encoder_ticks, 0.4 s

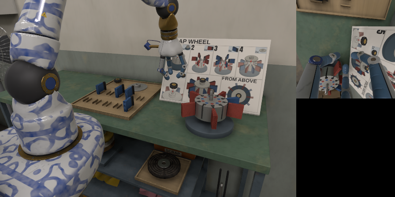R joints -5 24 -36 106 26 47 -18, 504 -178 158, 20 0 -98, 87 -45 18, 33, tips 0 -24 146, 21 12 146, -21 13 146. Torso joints 501. Base. Camera -208 -443 411, 80 42 -43, 45 -89 -5
1996,2318,1640,3252,2347,2584,1846,33,0,-24,146,21,12,146,-21,13,146,501,0,0,2048

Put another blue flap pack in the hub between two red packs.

1734,2249,1572,3419,2418,2406,2326,33,0,-25,146,21,12,146,-21,13,146,500,0,0,2048
